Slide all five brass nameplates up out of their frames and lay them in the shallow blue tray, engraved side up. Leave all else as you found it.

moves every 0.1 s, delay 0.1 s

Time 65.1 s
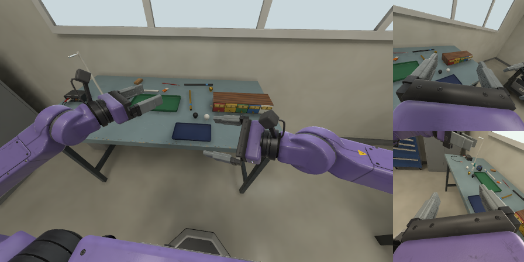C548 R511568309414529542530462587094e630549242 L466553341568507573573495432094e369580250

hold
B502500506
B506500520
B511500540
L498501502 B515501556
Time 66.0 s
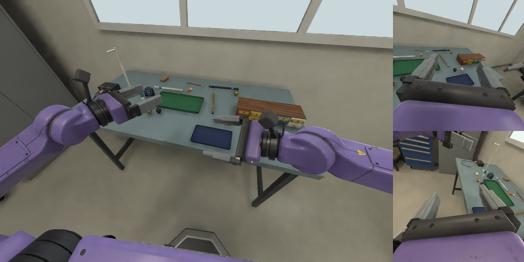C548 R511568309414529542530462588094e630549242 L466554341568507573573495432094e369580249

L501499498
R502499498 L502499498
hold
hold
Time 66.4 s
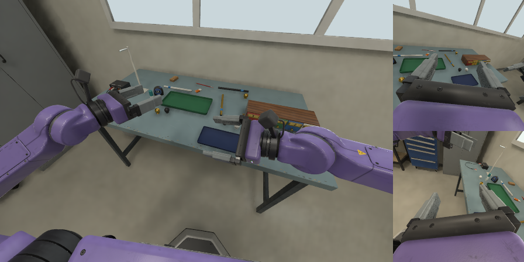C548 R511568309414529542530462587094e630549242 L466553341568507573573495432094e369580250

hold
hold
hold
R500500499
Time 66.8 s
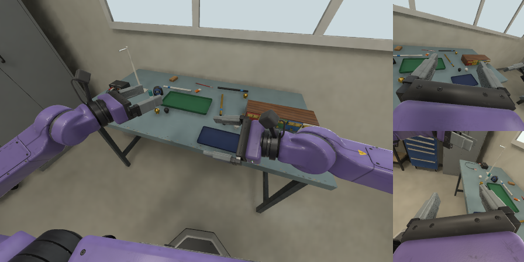C548 R511568309414529542530462587094e630549242 L466554341568507573573495432094e369580249

hold
hold
hold
R501501502499501500500
R504504509497503499500
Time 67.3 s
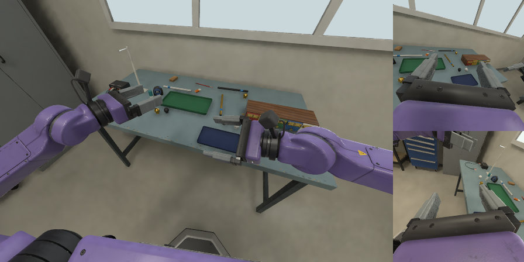C548 R511568309414529542530462588094e630549242 L466554341568507573573495432094e369580249

R510511521492507497500e497498507
R518521538485512495500e495498515
R529532556479519494500e494498520
R542542572474528493500e490496526
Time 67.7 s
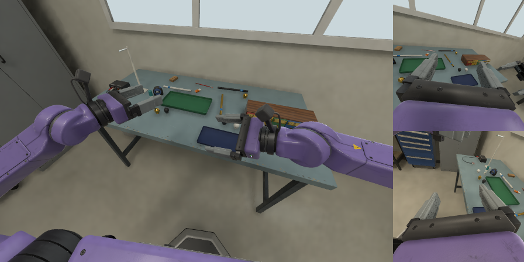C548 R515573318420538546538472588094e629548246 L466553341568507573573495432094e369580250

R556550584471537492500e488496530
R570555592470546492500e485498534
R582557596472554493500e483501538
R592555594477560495500e481504539
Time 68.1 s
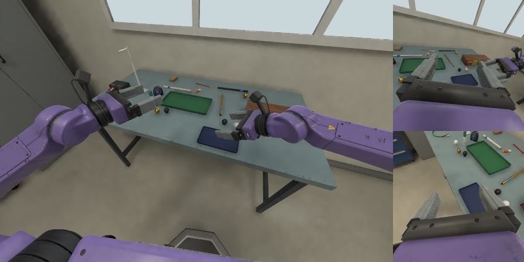C548 R534589345446560559571494571094e625548256 L466554341568507573573495432094e369580250

R597550588483564497500e480507539
R597542577490564498500e479509537
R591533564497560499500e479509534
R580524551503554499500e481511530
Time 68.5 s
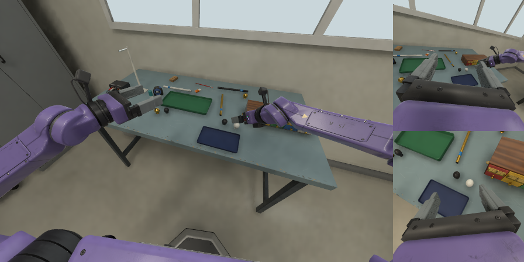C548 R563604370491572569599499513094e619550267 L466553341568507573573495432094e369580249

R566516538506545500500e484510524
R549509527507534500500e488509518
R531504516505522500500
R516501508
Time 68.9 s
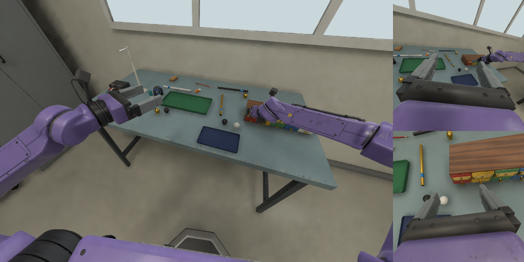C548 R581608381520568570596500472094e615553273 L466554341568507573573495432094e369580249

hold
R502500500501501499500
hold
R500500500
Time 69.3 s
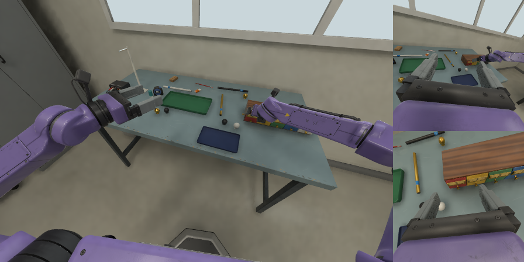C548 R583609381524567570595500468094e614554274 L466554341568507573573495432094e369580249

R500500500500500500471
R501503506501500500500
R502508513
R505516526503500499500
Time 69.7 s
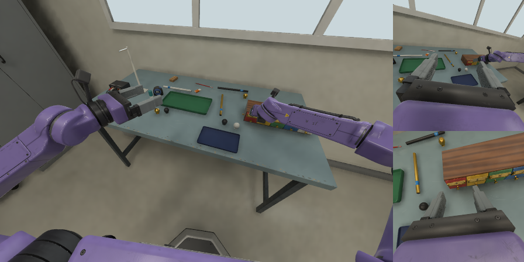C548 R583609383524567571595500468065e614554275 L466554341568507573573495432094e369580250

R507523537504500499500
R508526540505500498500
R507525537505500499500
R505519527504500499500
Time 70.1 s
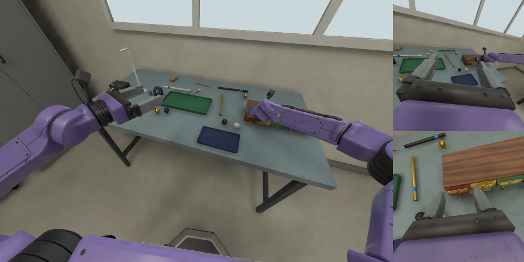C548 R585617394525564573595500468065e608560281 L466554341568507573573495432094e369580249

R504514518503500499500
R502510511
R502508506
R501506504
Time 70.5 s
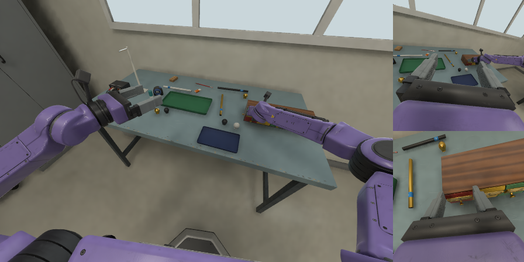C548 R586621399525562575595500468065e605563285 L466554341568507573573495432094e369580249

hold
hold
R500501500500500500487
hold
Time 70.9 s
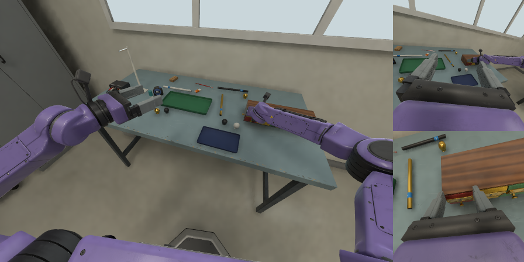C548 R586621399525561575595500468059e605564285 L466554341568507573573495432094e369580250

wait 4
R500498500
R500495500
R500491500
R500486500
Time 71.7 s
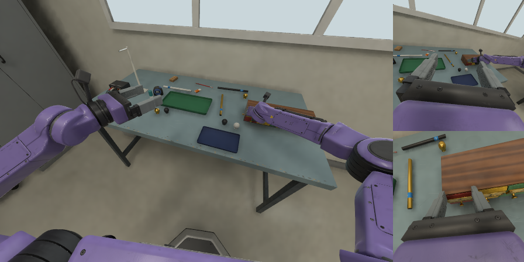C548 R586621399526562575595500468059e605563285 L466554341568507573573495432094e369580249

R500484500
R499483499
R493484495498500501500
R484486490495500502500
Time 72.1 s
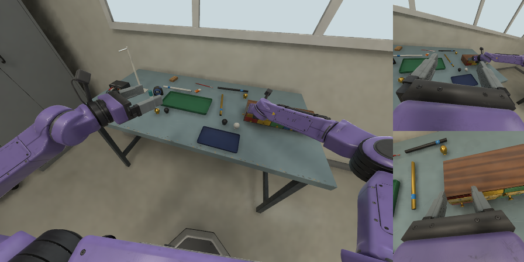C548 R586616399525562575595500468059e605561284 L466554341568507573573495432094e369580249

R470490484490500503500
R456496479487500504500
R445502477484500505500
R438508477483500506500
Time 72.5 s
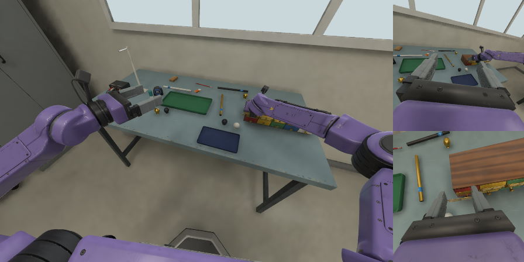C548 R575613394523571567595500468059e602557285 L466554341568507573573495432094e369580250

R435512477482500506500
R435515478482500506500
R435517478482500506500
R435519479482500506500
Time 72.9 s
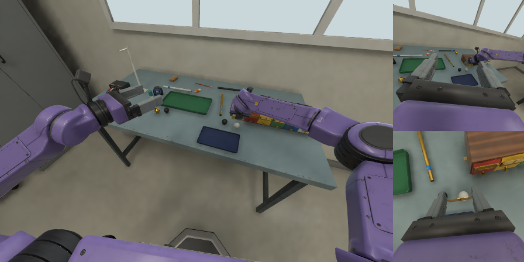C548 R555618387518583552595500468059e592556290 L466554341568507573573495432094e369580249

R435522479482500506500
R437523480483500506500
R443524483484500506500
R452522486487500505500
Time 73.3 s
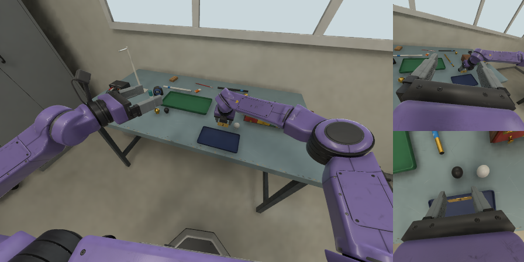C548 R535625381513593536595500468059e578559295 L466554341568507573573495432094e369580249

R466519490490500504500
R479515493494500503500
R489510496496500502500
hold
